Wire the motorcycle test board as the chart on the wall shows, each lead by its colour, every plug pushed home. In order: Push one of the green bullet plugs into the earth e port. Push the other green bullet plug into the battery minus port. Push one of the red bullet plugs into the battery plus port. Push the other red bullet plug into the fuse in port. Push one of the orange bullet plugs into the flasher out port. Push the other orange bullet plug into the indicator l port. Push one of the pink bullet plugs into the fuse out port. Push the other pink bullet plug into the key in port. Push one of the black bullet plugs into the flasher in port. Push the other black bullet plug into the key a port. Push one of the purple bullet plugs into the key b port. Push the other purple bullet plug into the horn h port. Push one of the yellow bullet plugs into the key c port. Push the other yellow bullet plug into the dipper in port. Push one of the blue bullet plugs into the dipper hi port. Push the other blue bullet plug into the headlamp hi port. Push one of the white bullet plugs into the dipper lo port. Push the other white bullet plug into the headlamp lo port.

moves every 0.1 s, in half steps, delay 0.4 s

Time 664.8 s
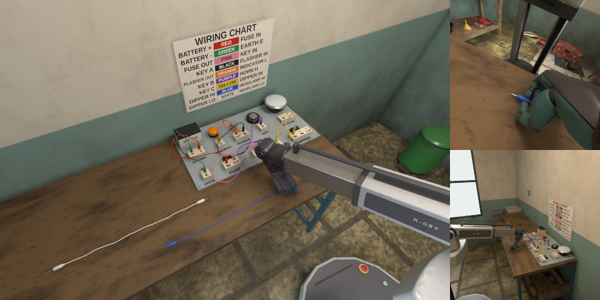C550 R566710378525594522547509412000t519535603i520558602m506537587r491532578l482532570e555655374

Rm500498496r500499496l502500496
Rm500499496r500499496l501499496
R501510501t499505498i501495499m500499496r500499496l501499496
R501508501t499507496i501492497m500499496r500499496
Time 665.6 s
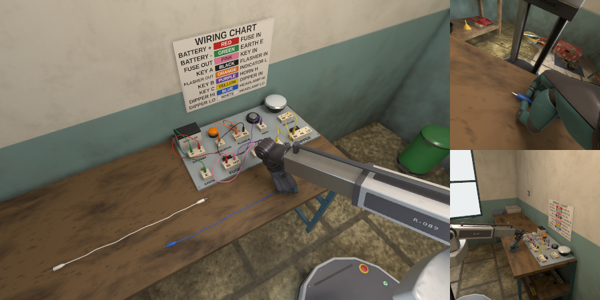C550 R566710378525594522547508412000t519537602i519558602m506533578r492529571l483530562e555655374

R501500501
R501496501m500500497r500500497
R503486503501502501500
R503470503500504503500t500504497i501494497
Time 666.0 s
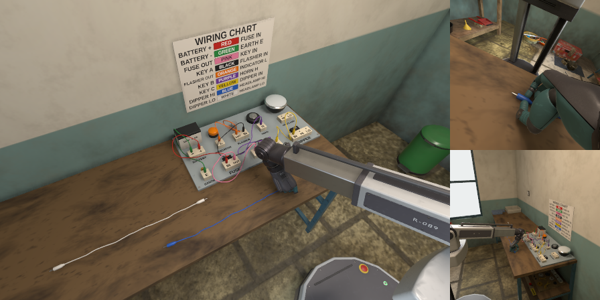C550 R566710378525594522547508412000t519537603i519558602m507532573r492528567l484530558e555655374

R507448507500510511500t500501498i501496498
R513426510501520521500l501500500
R520408511504530530500
R523396514509534534500t500503498i501495497
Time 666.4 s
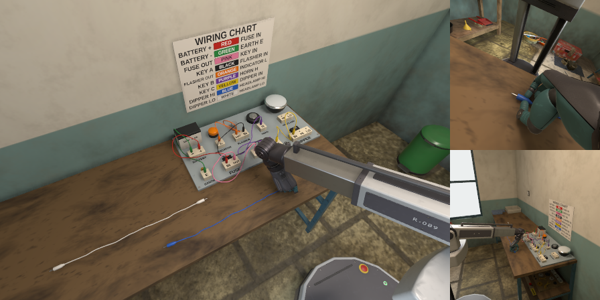C550 R566709378525594522547508412000t518537603i519558603m507532571r492529565l483531557e555654374

R525392517510534535500t500504498i501494497
R527388518513534535500t500505497i501493496
R528386520517530534500t500506496i501493496
R534384523518524532500t500507495i501492495
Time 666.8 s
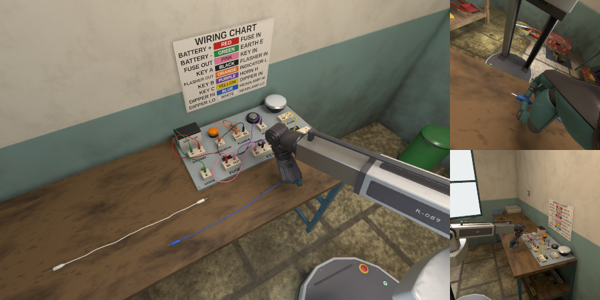C550 R568694380514597521532516407000t518537603i519558603m507532570r492529564l483531556e566638376

R540384525517518531500t500508495
R544386527516512527500t500510495i502490495
R547386530516508524500
R551390534517506523500t501510494
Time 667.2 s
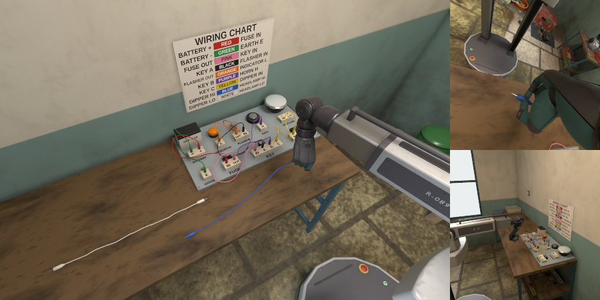C550 R572673383497596528506528404000t518537603i519557603m507532569r492529564l483531556e586614375

R562404539517504523500
R579422551514504523500
R593446559511506520500
R602474565509506517500
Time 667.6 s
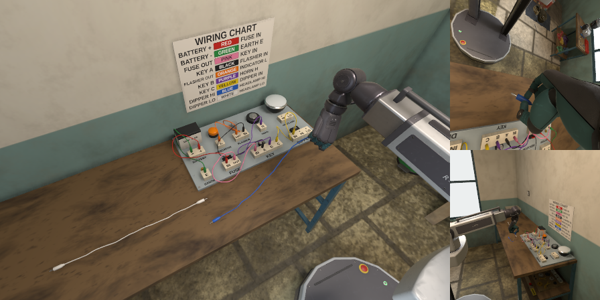C550 R581645388479588542486540409000t518537604i519556603m507532569r492529564l483531556e604593372

R598492575506504517500
R582500590503504520500
R540502602500504523500
R485502606494506523500
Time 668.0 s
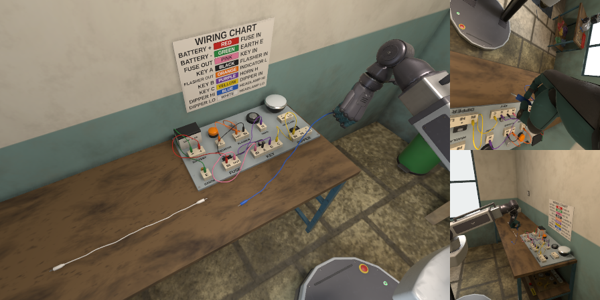C550 R597627398468579552475546415000t518537604i519556603m507532569r492529564l483531556e625581374

R442502606490506521500
R424502602486506520500
R418502596482506518500
R418502594480508520500
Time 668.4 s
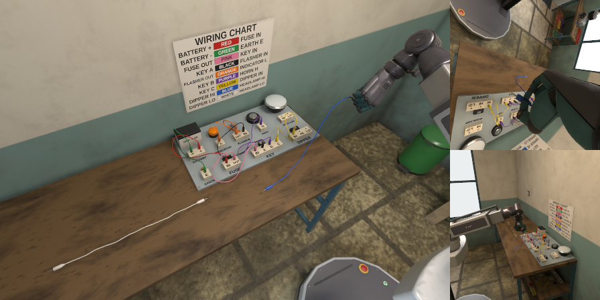C550 R612626416457572555466543416000t518537604i519556603m507532569r492529564l483531556e643583389

R427502585482508521500
R438504571483506520500
R455506548484506518500
R476512524484506518500
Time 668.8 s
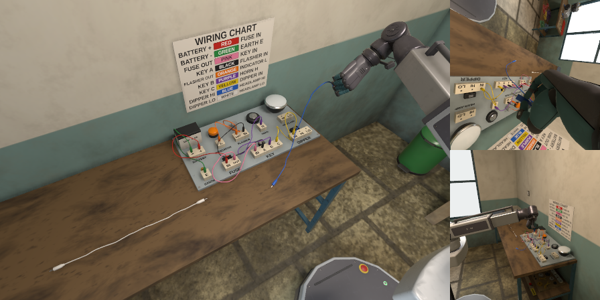C550 R600626435450571550458530415000t518537604i519556603m507532569r492529564l483531556e637586414

R492514509484504516500
R497508503492502509500t501509494i501493495
R499504501497502503500t501506496i501496497
Rt501505497i501497498
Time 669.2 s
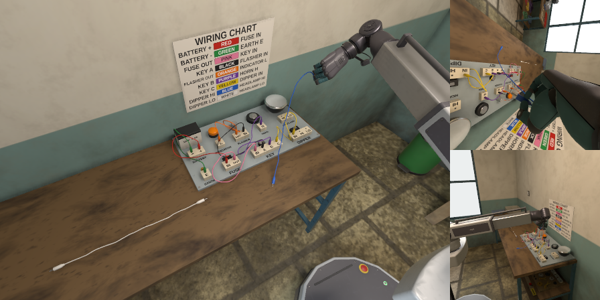C550 R585626452442569542450510414000t518537604i519556603m507532569r492529564l483531556e631590432

hold
Rl500500501
Rm500500501
hold
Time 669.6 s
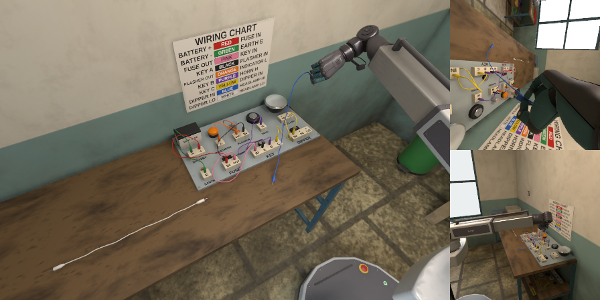C550 R584628453438568539447500415000t518537604i519556603m507532569r492529564l483531556e632595435

hold
hold
R501502501
R501508501e501510501
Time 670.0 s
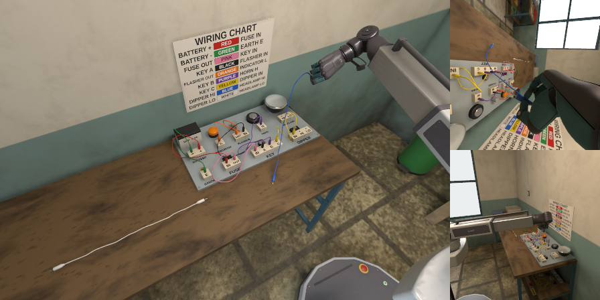C550 R584628453438568539447500415000t518537604i520557603m507532569r492529564l483531557e632595435

R501518501
R500528500e499530501
R500536500e500538500
R500546500e499548501
R501550501e501552501
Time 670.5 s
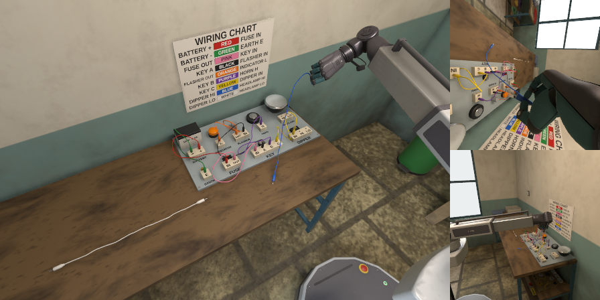C550 R584629453438568539447500415000t518537604i520557603m507532570r492529564l483531557e632596435

R500552503e500552503
R500550503e500550503
R500544500e500544500
R500538500e500540500
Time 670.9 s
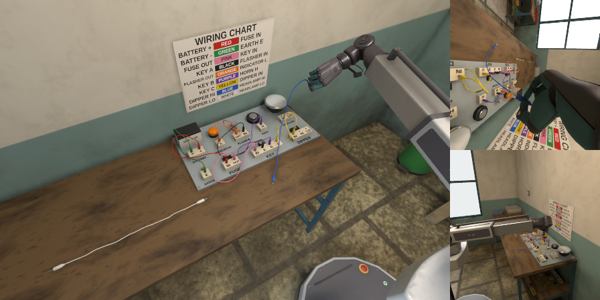C550 R584637453438568539447500415000t518537604i520557603m507532570r492529564l483531557e632604434

R500540500e499542501
R500540500e499542501
R501540501e501542501
R501542501e501544501
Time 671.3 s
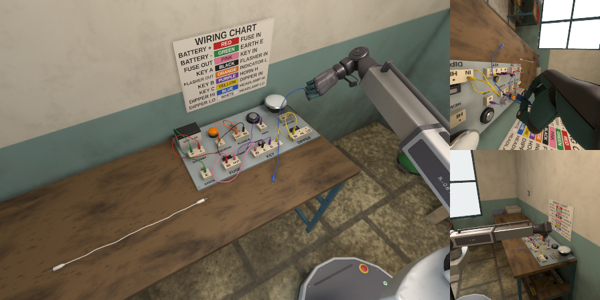C550 R584648453438568539447500415000t518537604i520557603m507532570r492529564l483531557e632614435

R501544501e501546501
R500544500e501546501
R500546500e501548501
R500546500e500548503
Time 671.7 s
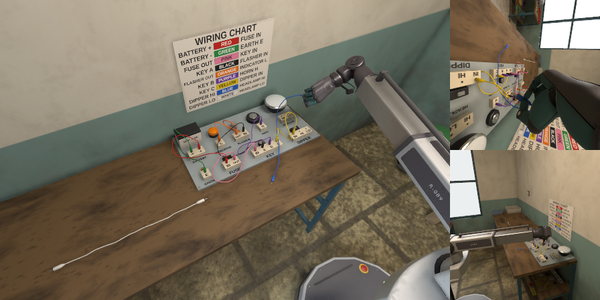C550 R584657453438568539447500415000t518537604i520557603m507532570r492529564l483531557e632623435

R500540503e500542503
R500542503e500542503
R500540500e499542501
R500540500e500542500
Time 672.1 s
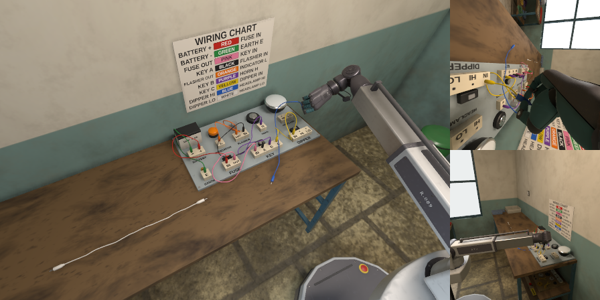C550 R584666453438568539447500415000t518537604i520557603m507532570r492529564l483531557e632633434

R500542500e501544501
R501544501e501546501
R501542501e501544501
R500536500e501540501
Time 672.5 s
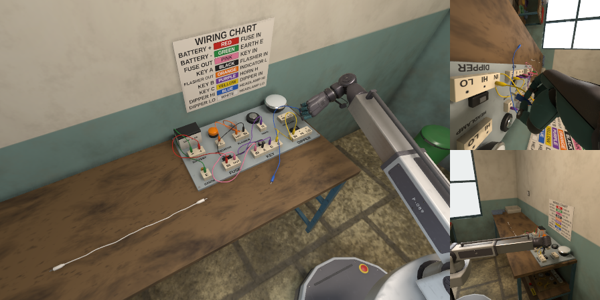C550 R584676453438568539447500415000t518537604i520557603m507532570r492529564l483531557e632642435

R500528500e500530500
R500520500
hold
hold
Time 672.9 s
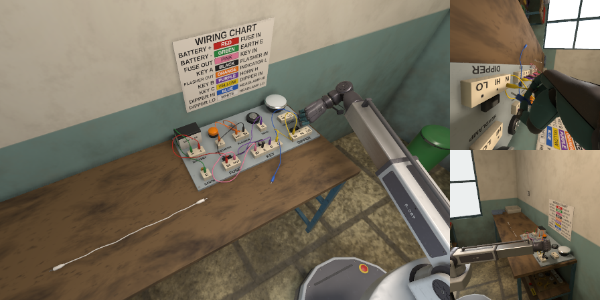C550 R584685453438568539447500415000t518537604i520557603m507532570r492529564l483531557e632651435

hold
hold
hold
R496510501506500503500
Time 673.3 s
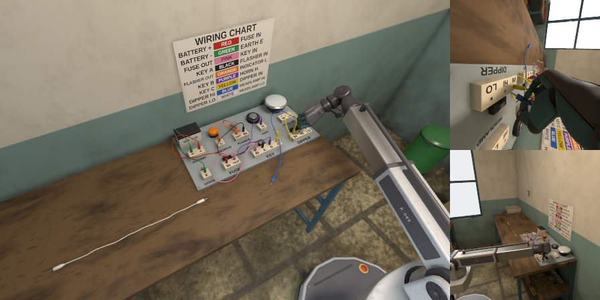C550 R584689453438568539447500415000t518537604i520557603m507532570r492529564l483531557e632656435

R493520501510500504500
R496518501508500503500
R499512501
hold
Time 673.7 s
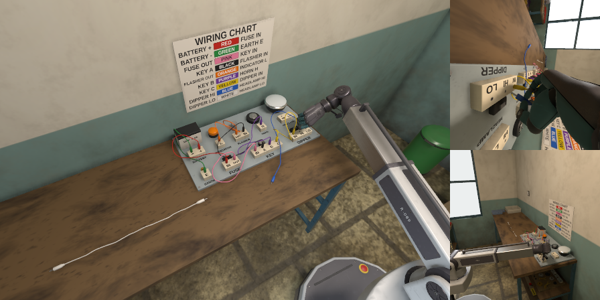C550 R584689453438568539447500415000t518537604i520557603m507532570r492529564l483531557e632656434

hold
hold
hold
hold
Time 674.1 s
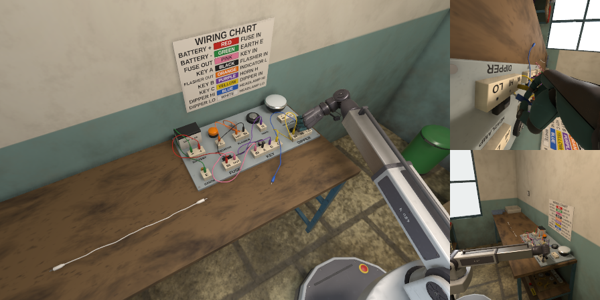C550 R583692454436564543447504415000t518537604i520557603m507532570r492529564l483531557e632659433

R503498500497500508500t501504497i500497499l501500501
R504496499494500517500m500501502r499501500l501500502
R506500500496500513500t501503498i500498499m500501503r499501501l501500503
R504504499t500503498m500501504r499501502l501500504
